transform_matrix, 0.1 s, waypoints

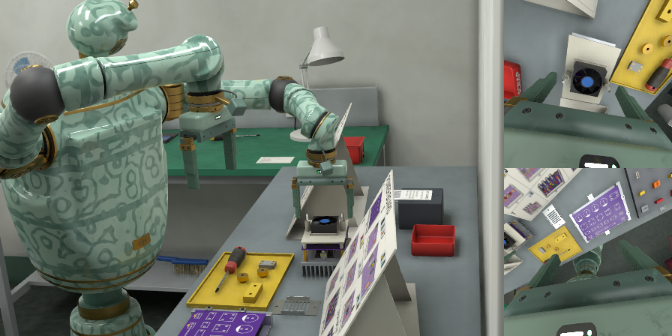R 463 -120 346, 0 0 -100, 0 -100 0, 110. L 481 270 132, -1 0 -100, -93 -37 1, 110. Base. Camera 1281 -1210 754, -53 80 -29, 84 53 -8
right matrix: 1.000 0.000 -0.001 0.463 0.000 -1.000 -0.001 -0.120 -0.001 0.001 -1.000 0.346; gripper: 0.110
left matrix: 0.373 -0.928 -0.011 0.481 -0.928 -0.373 -0.001 0.270 -0.003 0.011 -1.000 0.132; gripper: 0.110
base: 0.000 0.000 0.000

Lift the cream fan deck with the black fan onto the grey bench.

right matrix: 1.000 0.000 -0.001 0.463 0.000 -1.000 0.000 -0.121 -0.001 0.000 -1.000 0.345
left matrix: 0.365 -0.931 -0.009 0.481 -0.931 -0.365 0.006 0.272 -0.009 0.007 -1.000 0.106
